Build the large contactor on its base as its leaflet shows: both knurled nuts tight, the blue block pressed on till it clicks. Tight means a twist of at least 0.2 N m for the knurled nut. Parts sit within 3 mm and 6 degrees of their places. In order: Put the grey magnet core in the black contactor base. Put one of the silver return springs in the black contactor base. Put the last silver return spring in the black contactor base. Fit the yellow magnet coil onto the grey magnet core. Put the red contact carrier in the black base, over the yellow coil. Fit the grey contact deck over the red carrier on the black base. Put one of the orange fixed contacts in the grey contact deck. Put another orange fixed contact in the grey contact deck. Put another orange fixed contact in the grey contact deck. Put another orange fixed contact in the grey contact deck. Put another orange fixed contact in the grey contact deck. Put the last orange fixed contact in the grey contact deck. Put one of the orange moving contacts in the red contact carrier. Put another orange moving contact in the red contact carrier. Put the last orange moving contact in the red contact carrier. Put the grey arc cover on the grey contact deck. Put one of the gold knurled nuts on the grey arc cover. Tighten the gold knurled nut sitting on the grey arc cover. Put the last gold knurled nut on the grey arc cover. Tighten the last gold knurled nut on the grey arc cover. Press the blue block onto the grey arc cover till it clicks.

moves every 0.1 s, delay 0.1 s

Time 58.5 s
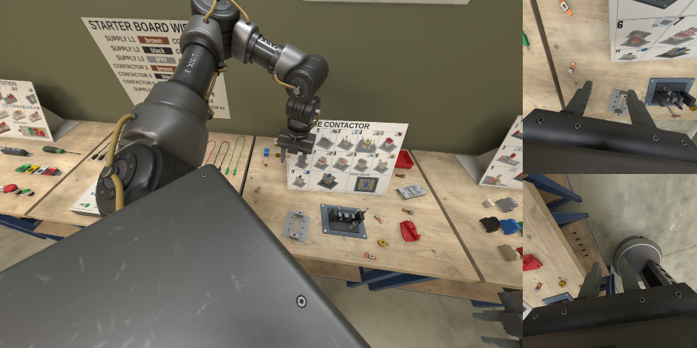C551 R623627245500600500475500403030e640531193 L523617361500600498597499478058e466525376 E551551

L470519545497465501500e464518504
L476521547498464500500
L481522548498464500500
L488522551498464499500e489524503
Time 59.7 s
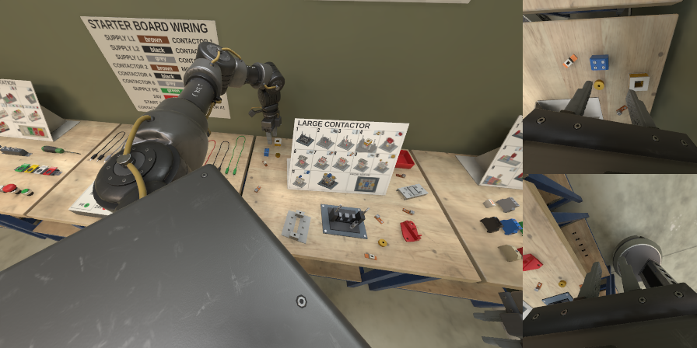C551 R623626245500600500475500403030e640531193 L514641421512599495533501594058e470548379 E551551

L519518526501484499500
L512510513501492499500
hold
hold
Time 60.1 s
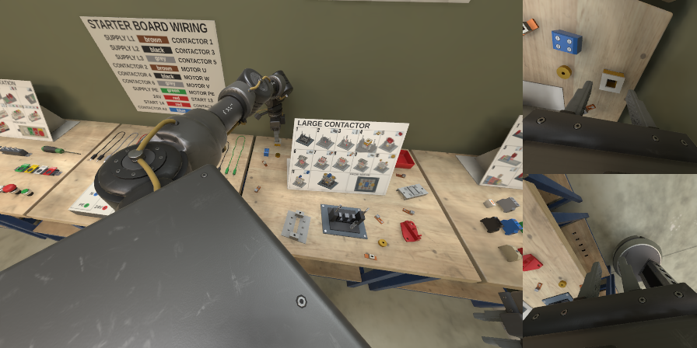C551 R623626245500600500475500403030e639531192 L520648433514599498509501600058e491561374 E551551

hold
hold
hold
hold
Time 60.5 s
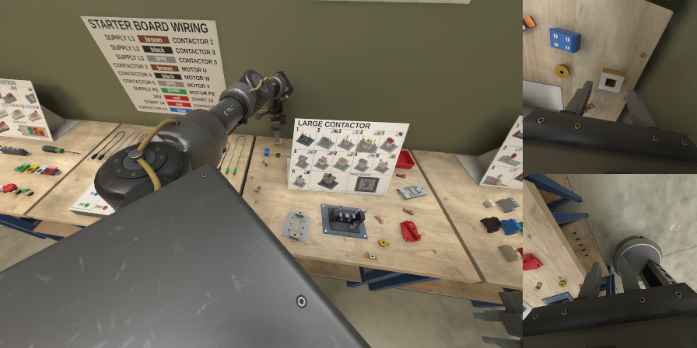C551 R623626245500600500475500403030e640531193 L521648433515599498509500600058e491561375 E551551

L502500499
hold
hold
hold
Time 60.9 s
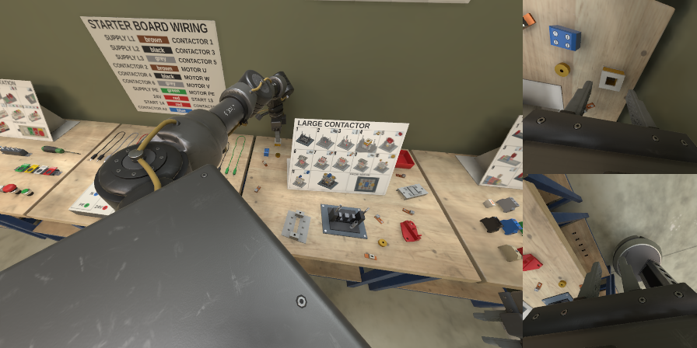C551 R623626245500600500475500403030e639531193 L522649433515599499509500600058e492562375 E551551

L501511500
L501522501
L500525501501501500500
L500520501
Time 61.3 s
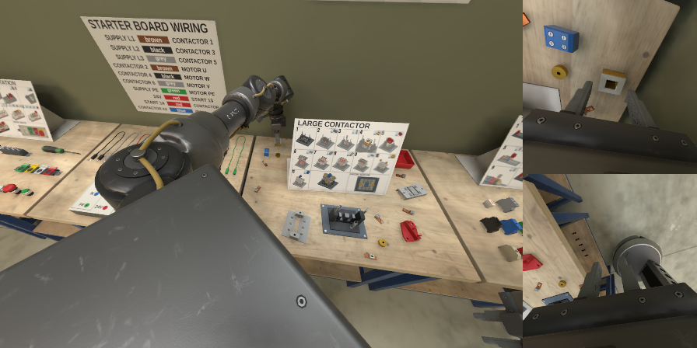C551 R623626245500600500475500403030e639531193 L522653433515599498509500600058e494566373 E551551

L500511501
hold
L500499500
hold
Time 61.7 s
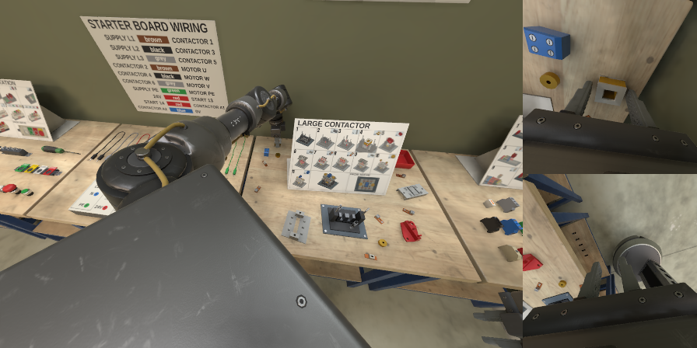C551 R623626245500600500475500403030e639531193 L522658433515599499509500600058e495571371 E551551

L500500500
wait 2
L499500500
hold
L499500501
hold
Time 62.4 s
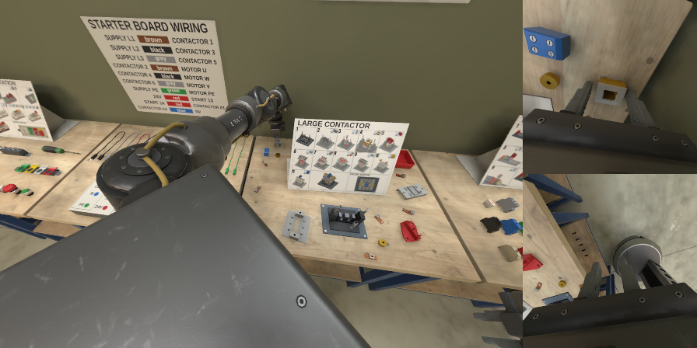C551 R623626245500600500475500403030e639531193 L521658433515599499509499600058e495571372 E551551

hold
hold
L499500499500500500480
hold
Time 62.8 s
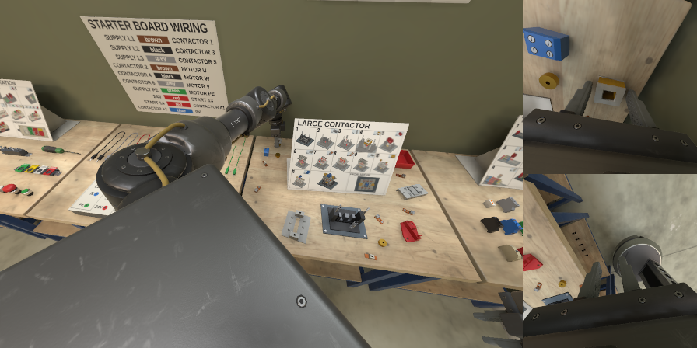C551 R623626245500600500475500403030e639531193 L521658433515599499509499600058e495571371 E551551

L500499500
hold
hold
hold
L497497495500499500500e487487507
